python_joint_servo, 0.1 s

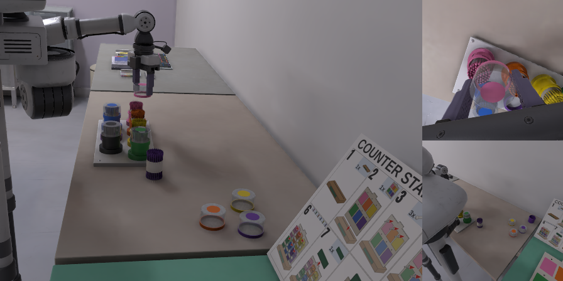R joints -102 101 77 109 74 98 145, 556 325 145, 1 -1 -100, 43 -90 1, 57. Torso joints 545. Base. Camera 193 -1109 544, 37 86 -36, 93 -37 8
arm.servo_j([-1.786, 1.770, 1.336, 1.907, 1.299, 1.713, 2.532])
arm.gripper.move(0.057)
torso.move(0.545)
base.move(0.000, 0.000, 0.000)

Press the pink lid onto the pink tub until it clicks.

arm.servo_j([-1.822, 1.749, 1.356, 1.877, 1.332, 1.715, 2.600])
arm.gripper.move(0.055)
